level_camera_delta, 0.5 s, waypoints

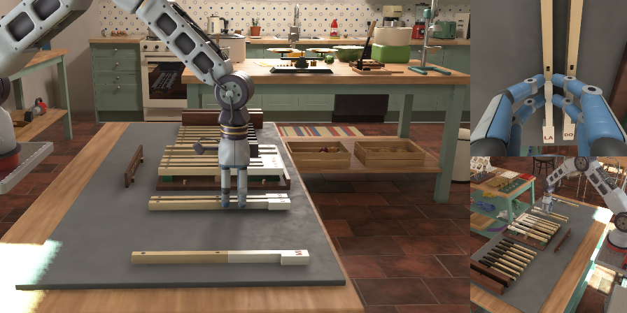R 0 429 1003, 0 100 0, -4 0 100, 7, tips 18 -11 146, 18 11 146, -18 11 146, -18 -12 146. Base. Camera 1286, 0 31 95, 100 -1 0

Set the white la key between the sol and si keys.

R500479500500500500493t500514494i500479490m500479490r500521490 B500500500
